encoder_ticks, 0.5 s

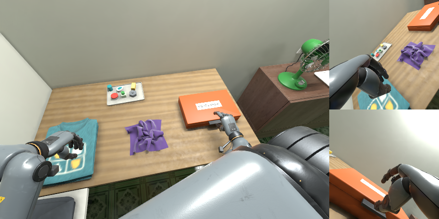R joints -28 -2 27 83 -34 32 41, 355 -499 108, 68 -20 -70, 67 -22 71, 33, tips 17 13 124, 27 80 125, 6 44 75, -13 40 66. L joints -6 35 -19 136 31 -78 4, 437 164 272, -2 1 -100, -81 58 2, 14, tips 17 -31 124, 25 -62 125, 6 -62 125, -14 -63 121. Torso joints 854. Base. Camera 114 -35 799, 52 -28 -81, -47 -88 0
1724,2029,2351,2988,1667,2414,2509,33,17,13,124,27,80,125,6,44,75,-13,40,66,1982,2447,1827,3601,2406,1165,2091,14,17,-31,124,25,-62,125,6,-62,125,-14,-63,121,854,0,0,2048

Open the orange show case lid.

1780,2048,2372,2879,1695,2457,2464,33,17,12,124,26,80,125,6,44,75,-13,40,66,1983,2447,1827,3599,2406,1165,2091,14,17,-31,124,25,-62,124,6,-61,124,-14,-63,121,855,0,0,2048
